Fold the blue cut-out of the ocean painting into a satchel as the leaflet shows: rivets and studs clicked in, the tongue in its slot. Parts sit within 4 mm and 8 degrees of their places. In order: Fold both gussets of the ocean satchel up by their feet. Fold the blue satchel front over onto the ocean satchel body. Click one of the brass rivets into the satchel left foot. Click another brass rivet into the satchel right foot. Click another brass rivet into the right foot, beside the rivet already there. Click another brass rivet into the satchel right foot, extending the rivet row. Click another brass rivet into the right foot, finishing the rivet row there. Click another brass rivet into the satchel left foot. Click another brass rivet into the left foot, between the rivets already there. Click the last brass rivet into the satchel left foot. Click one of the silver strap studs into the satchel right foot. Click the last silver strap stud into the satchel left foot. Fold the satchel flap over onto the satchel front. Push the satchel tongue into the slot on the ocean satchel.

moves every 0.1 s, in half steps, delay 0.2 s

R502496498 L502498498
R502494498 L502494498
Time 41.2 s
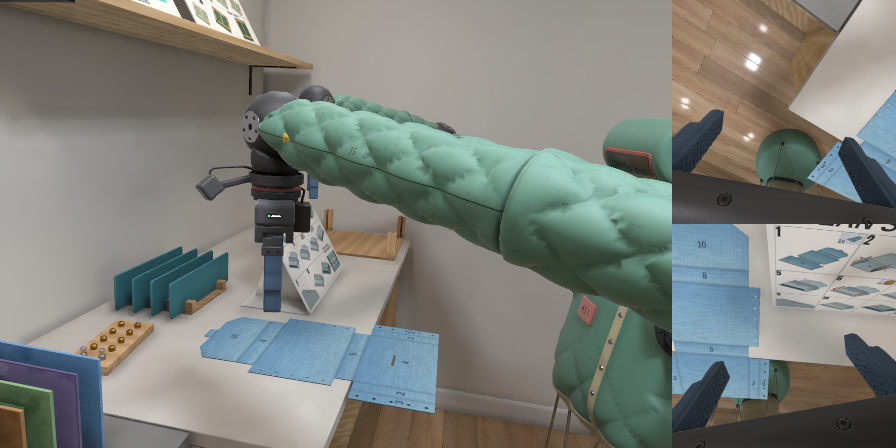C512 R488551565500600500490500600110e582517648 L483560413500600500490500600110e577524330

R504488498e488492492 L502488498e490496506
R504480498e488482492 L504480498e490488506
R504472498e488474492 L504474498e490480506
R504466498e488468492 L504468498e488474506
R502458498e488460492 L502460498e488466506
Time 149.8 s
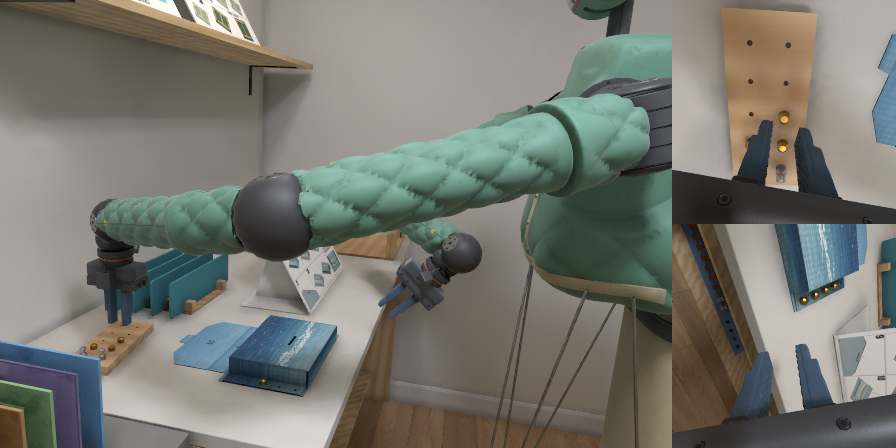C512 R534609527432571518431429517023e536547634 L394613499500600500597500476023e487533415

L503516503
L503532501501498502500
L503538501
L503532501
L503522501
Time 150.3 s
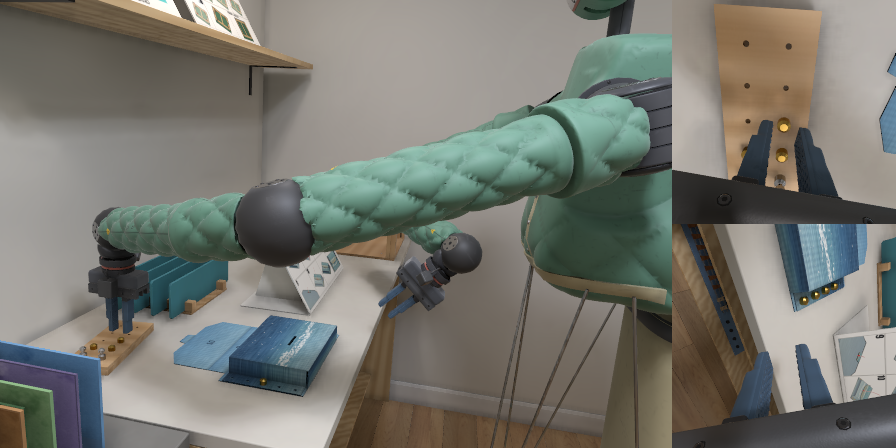C512 R534610527432571518431429517023e536547634 L393620500499600500597501477023e487536417

L503510501498500501477
L503500501
hold
hold
L502494499
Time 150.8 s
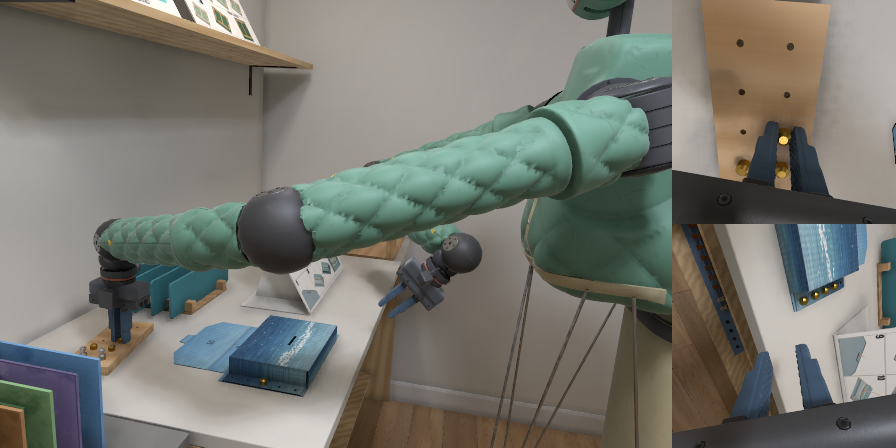C512 R534610527432571518431429517023e536547634 L394624500499600500597501477013e488538418

L502486499
L503472501
L504446501e493480511
L516430497e494472494
L551438482e504480456
L588460472e517494426
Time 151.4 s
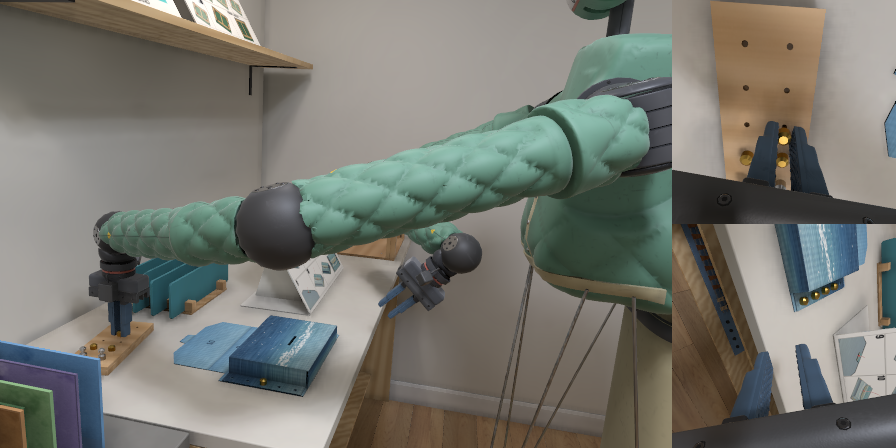C512 R534609527432571518431429517023e536547634 L394616500499600500597501477013e487533414

L608486463e526504417
L615502460e531510419
L620510461e534512422
L617508464e536512428
L620508462e537510430
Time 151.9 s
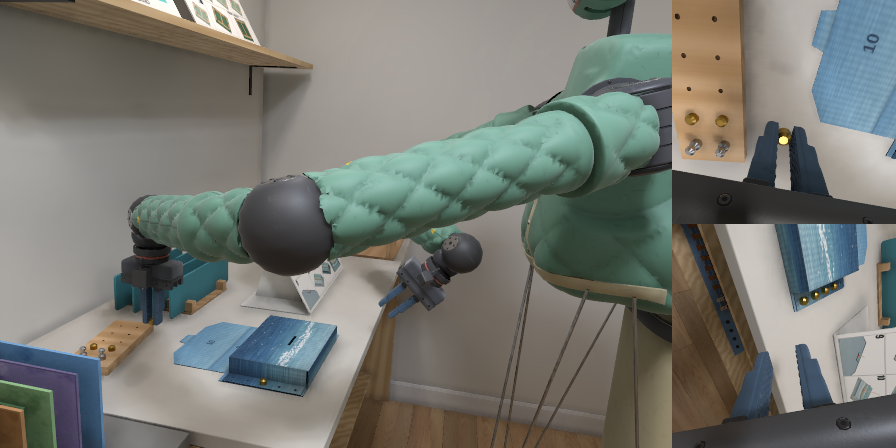C512 R534609527432571518431429517023e537547634 L419610491498600500597502477013e495531388

L616508462e537508436
L620510460e541508435
L620508460e540506439
L616508462e541504441
L616508462
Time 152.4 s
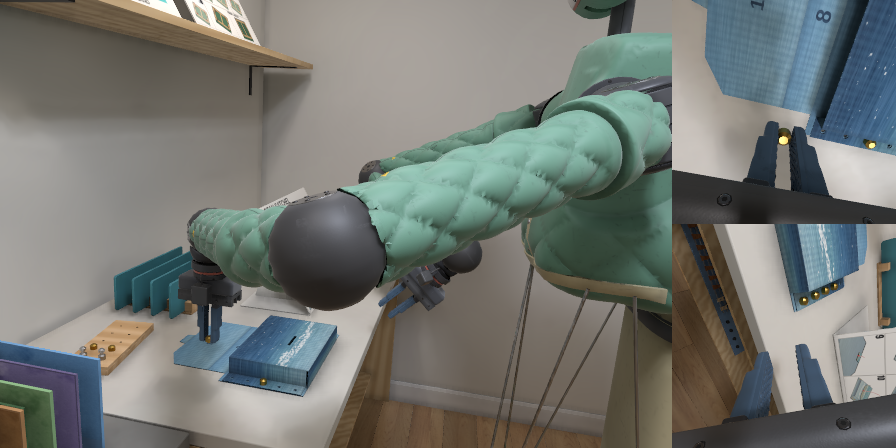C512 R534609527432571518431429517023e537547634 L451613480498600500597501477013e507532367

L617508464
L615510464
L595506469
L572504477
L537500489
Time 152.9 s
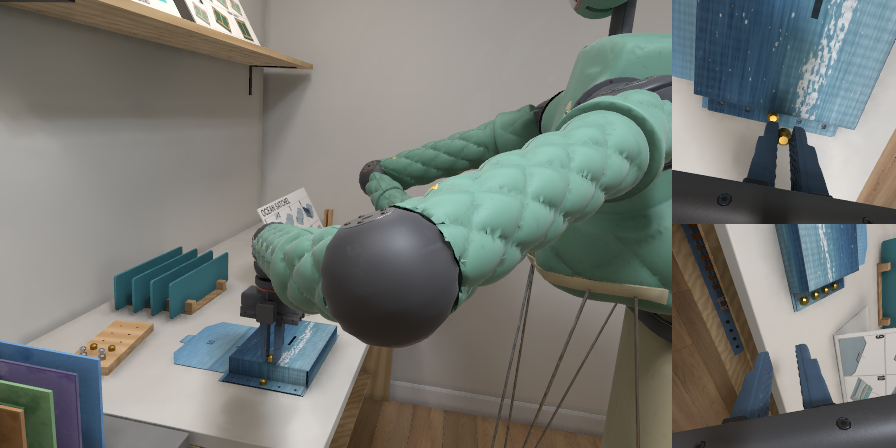C512 R534610527432571518431429517023e537547634 L482615470499600500597501477013e520532351

L512500498
hold
hold
L503514501502502499500e494500506
L502532499e496510508
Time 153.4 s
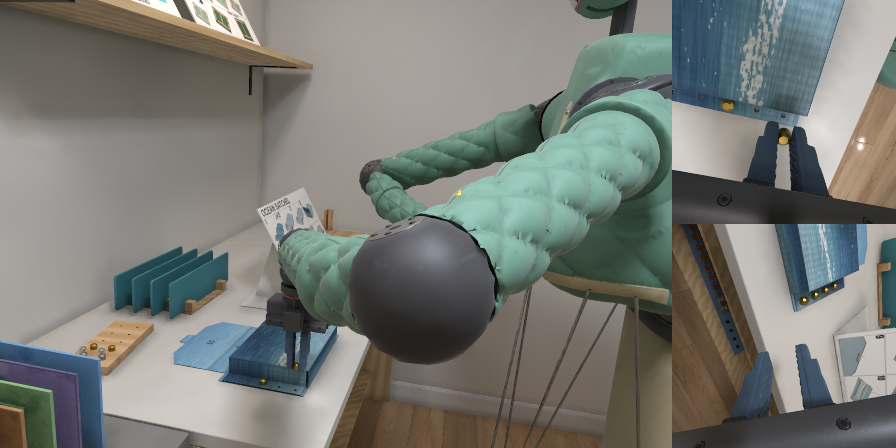C512 R534610527432571518431429517023e537547634 L488616467499600500597500477013e522532349

L502540499e497518510
L502538499
L501528502
L501518502
L503508501
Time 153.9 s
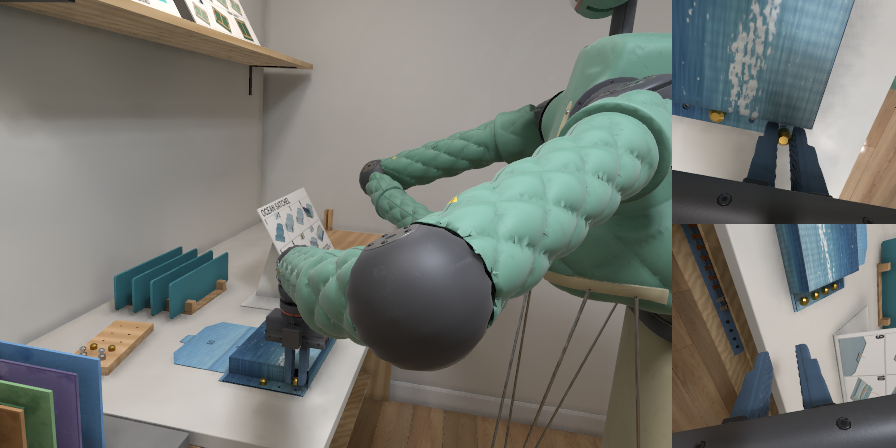C512 R534610527432571518431429517023e537547634 L488625467500600500597500476013e522535351

hold
L503502501
hold
L503498501
hold
hold
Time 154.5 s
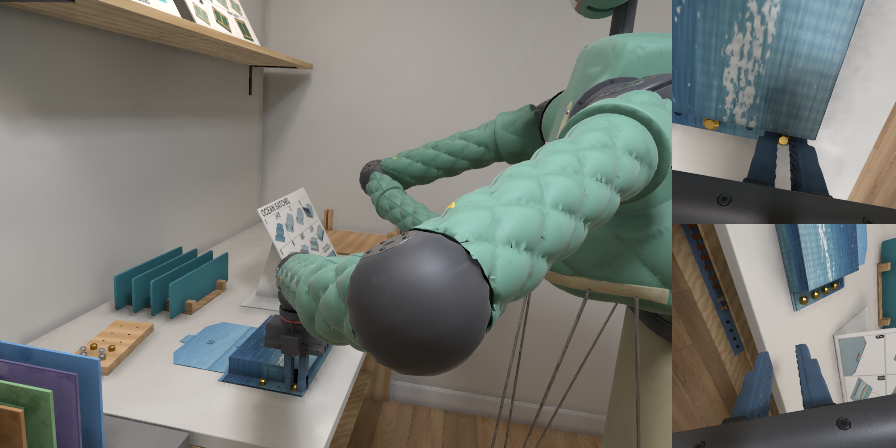C512 R534610527432571518431429517023e537547634 L488627467500600500597500476013e522536351

hold
L503496501
hold
hold
hold
L503496501500500500510
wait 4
L503488501
L502474499
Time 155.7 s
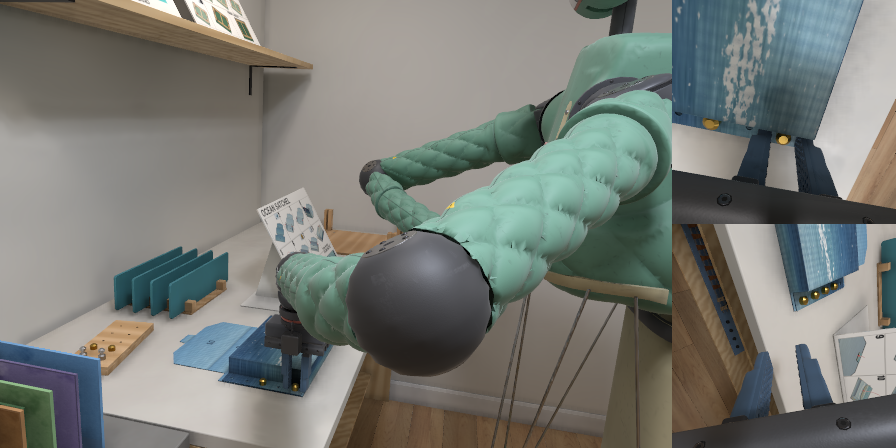C512 R534610527432571518431429517023e537547634 L488627467500600501597500476023e522536351

L492476503
L477490508
L477504508
L491514503
L501516502
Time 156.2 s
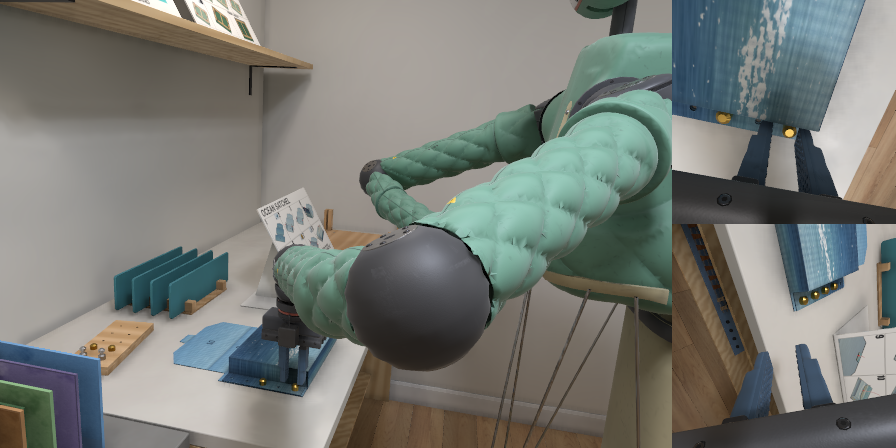C512 R534609527432571518431429517023e537547634 L485623468500600501597500476023e521535352

L504518501
L504522501
L503526501
L503528501
hold
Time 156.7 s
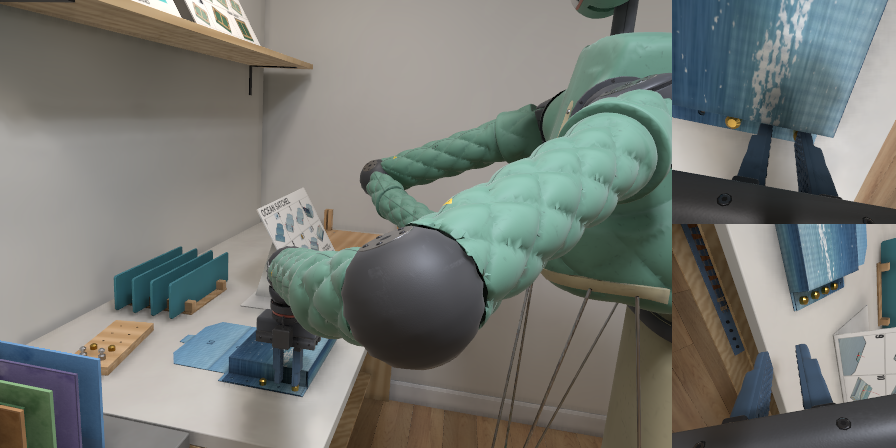C512 R534610527432571518431429517023e537547634 L484625468500600500597500476023e521536352

hold
L504504499
L503480497
L501446497
L492422503e492466496
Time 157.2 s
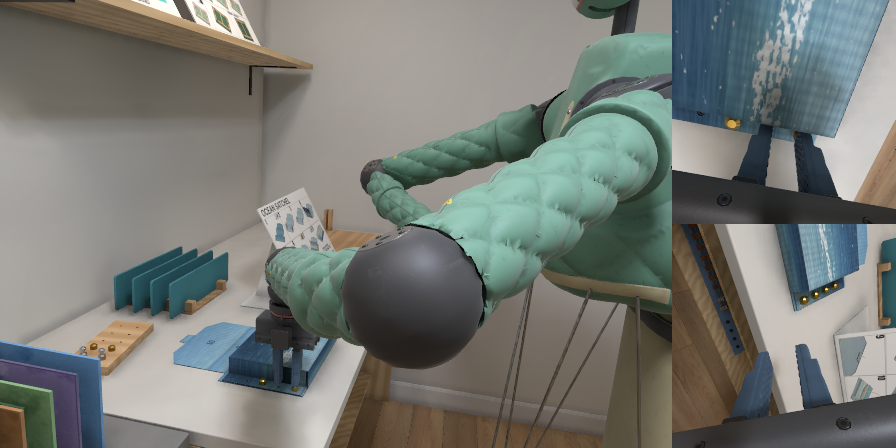C512 R534610527432571518431429517023e537547634 L484625468501600500597499476023e521535352

L456432513
L413460524
L390486530
L380496531e448506565
L381500529e448504569
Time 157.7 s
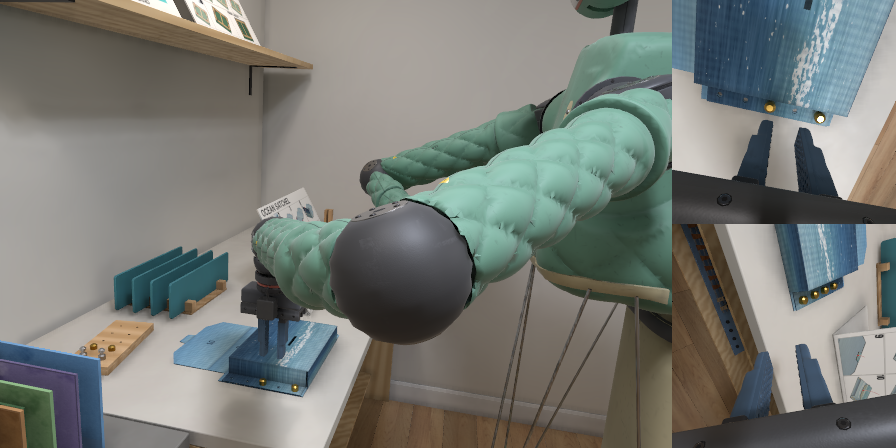C512 R534609527432571518432429517023e537547634 L471611471500600501597500476023e515530357

L383500528e449506573
L381498531e449508579
L381498531
L381500531
L383500528
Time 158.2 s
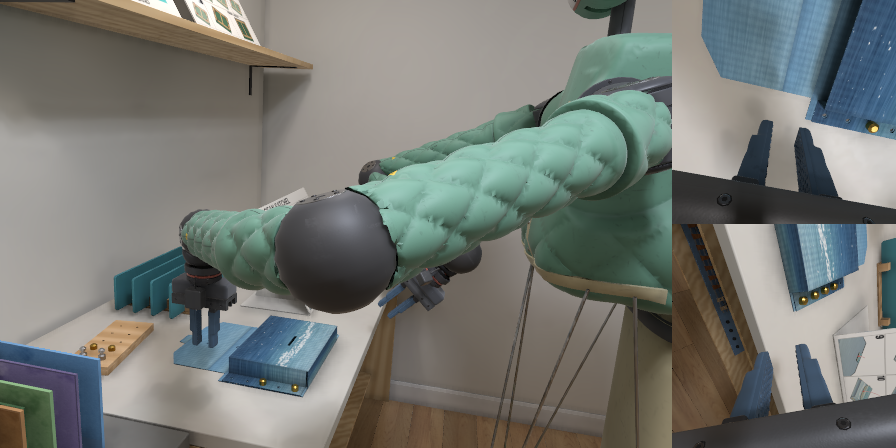C512 R534609527432571518431429517023e537547634 L437612478501600501597499476023e502531375

L383500528e451504604
L381500529
L381500531
L383500530
L399500527
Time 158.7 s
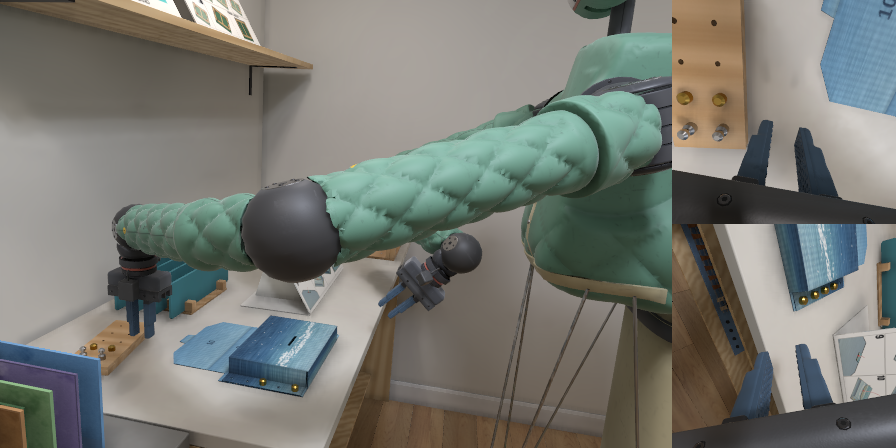C512 R534610527432571518431429517023e537547634 L404613486501600501597499476023e491532400

L426498519
L461496509
hold
L503498497
hold
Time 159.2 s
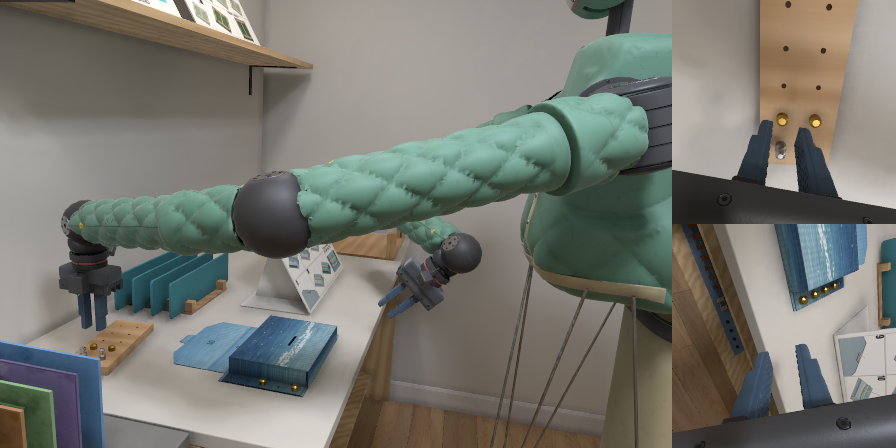C512 R534610527432571518431429517023e536547633 L383613491501600501597500476023e486532418

hold
hold
L501516502e495510540
L500534500498500501500
L502540499
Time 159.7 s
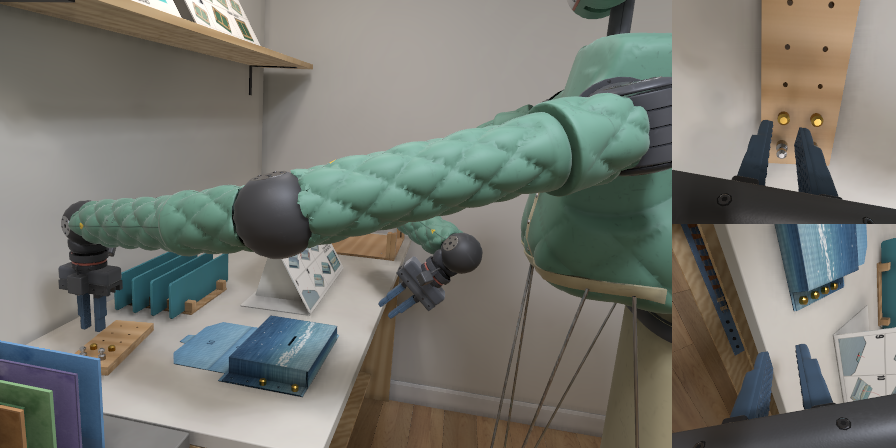C512 R534610527432571518431429517023e537547634 L383614491500600501597500476023e486533419

L504536499
L502522499
L503510501500500500477
hold
hold
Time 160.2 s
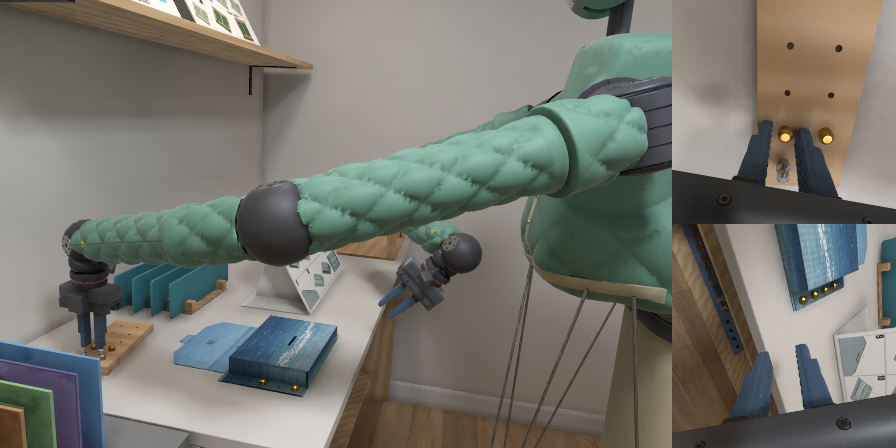C512 R534610527432571518431429517023e536547634 L383623491500600500597500476023e487537422

hold
hold
hold
L503494501
L503488501
L504474501
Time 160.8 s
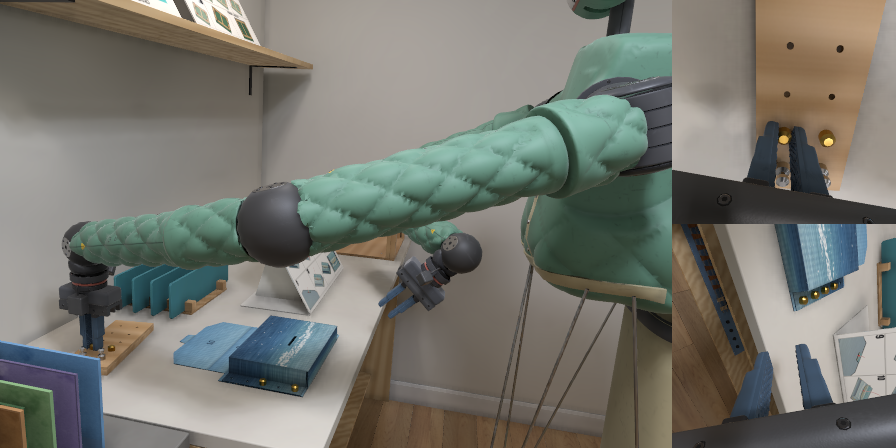C512 R534610527432571518431429517023e536547634 L383624491500600500597500476013e487537422

L504448501
L512428498e493472498
L547436490e502476457
L585458481e515488423
L609482473
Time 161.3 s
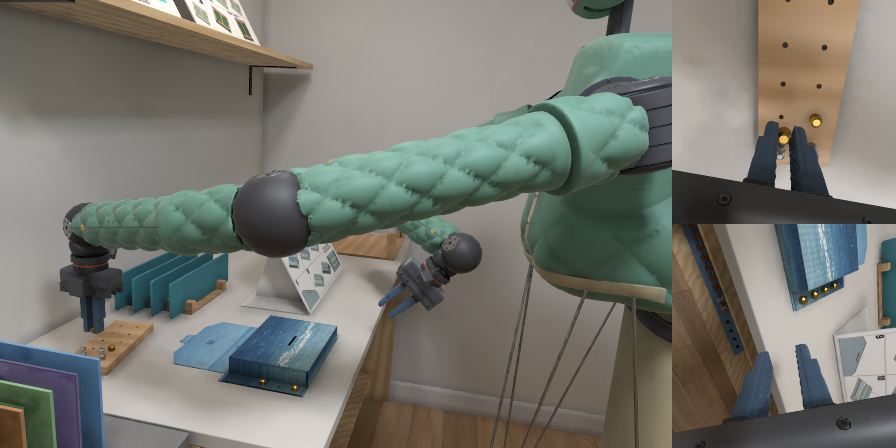C512 R534610527432571518431429517023e536547634 L387611490500600499597500476013e487530413

L616496475
L619508476
L622510474e534510427
L620508475e532504434
L622508474e536508434
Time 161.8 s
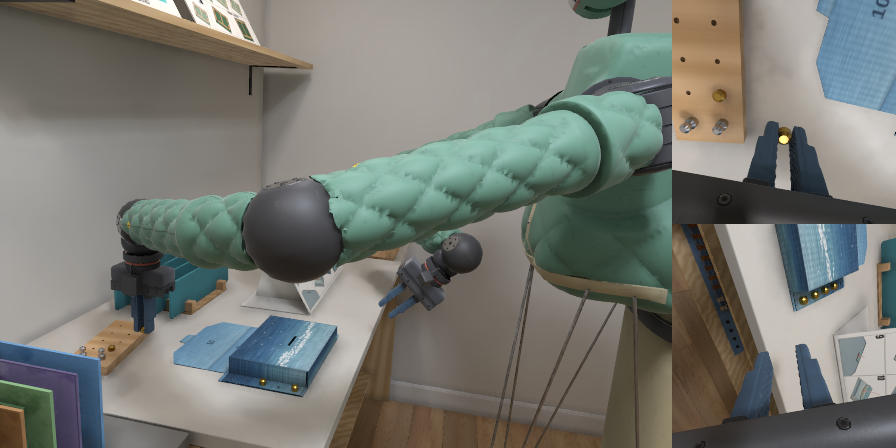C512 R534610527432571518431429517023e537547634 L418610483499600500597501476013e496531385

L622508474e538512438
L622508474e537508443
L622508474e537506447
L620508475e538508451
L620510475e539508453
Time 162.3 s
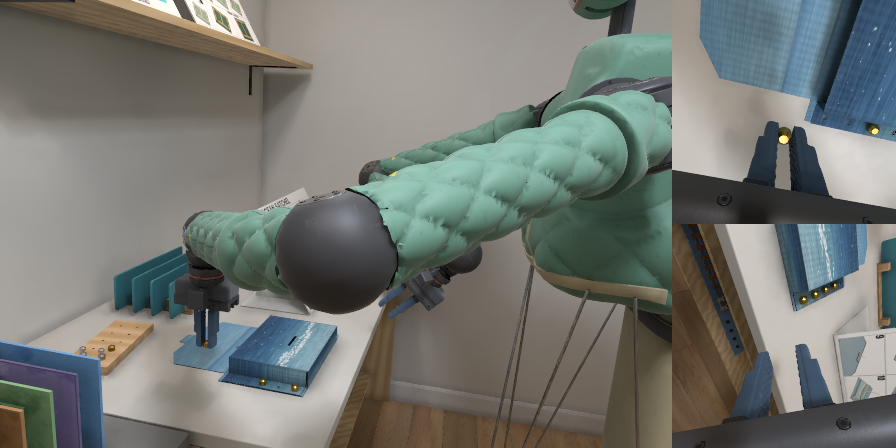C512 R534609527432571518431429517023e537547634 L451613476499600500597501476013e508531366

L619508476e537506455
L601506480e532506464
L579504483e523504475
L542502492
hold
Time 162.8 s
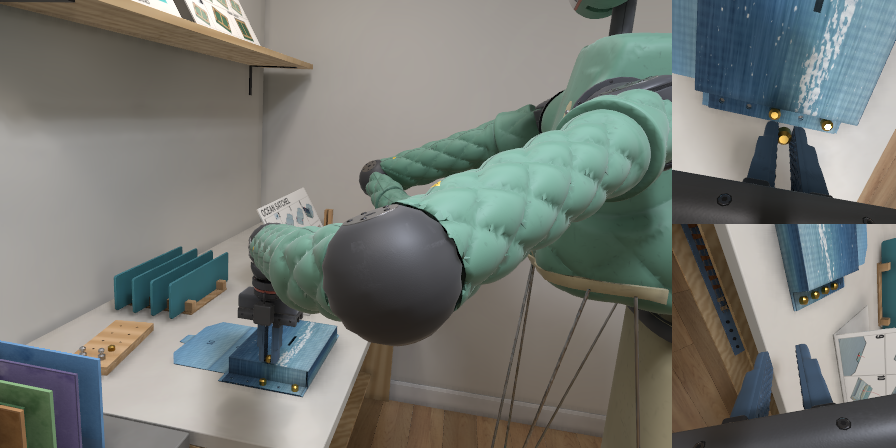C512 R534609527432571518431429517023e537547634 L479615469500600500597500476013e518531353

L503498501
hold
hold
hold
hold
L503496501
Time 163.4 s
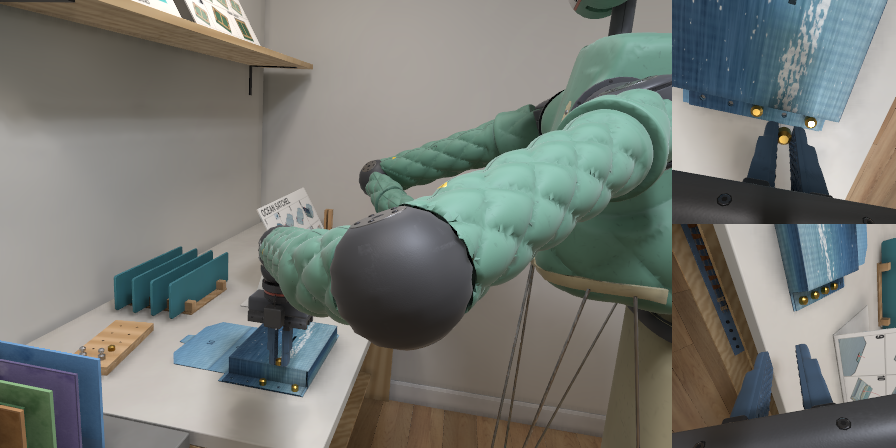C512 R534610527432571518431429517023e537547634 L480615469500600500597500476013e519531353

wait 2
L502518499
L503538497
L502544499
L501536502
L503530501
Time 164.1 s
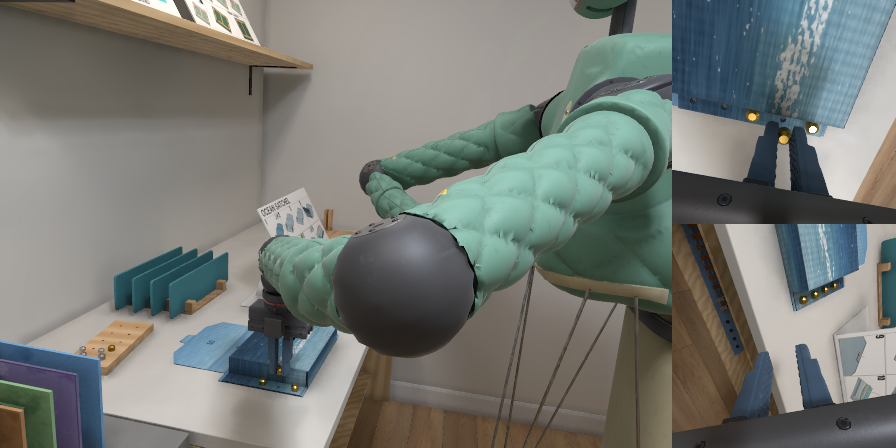C512 R534610527432571518431429517023e537547634 L480622468500600500597500476013e519534353

L503520501
L503508501
hold
hold
L502500499500500500510
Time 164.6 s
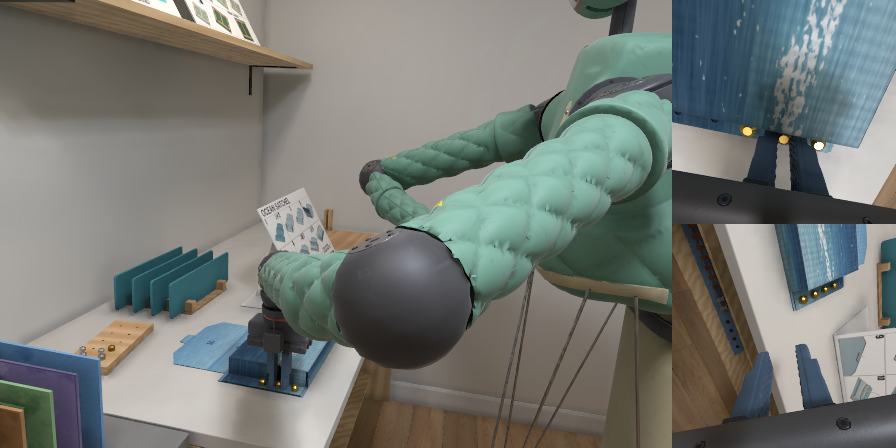C512 R534610527432571518431429517023e537547634 L480627468500600500597500476013e519536354

hold
hold
hold
L503494501
L503480503
L499468504
